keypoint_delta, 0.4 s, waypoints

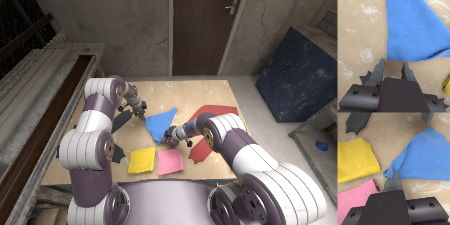R -33 733 374, -59 79 15, 19 -5 98, 3. L -157 706 530, 14 98 11, 17 9 -98, 44. Base. Head 0 52. Camera 1596, 0 79 62, 100 0 0

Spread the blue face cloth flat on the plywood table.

R500500500501500504499500496 L524513509469502493500502494 B500500500
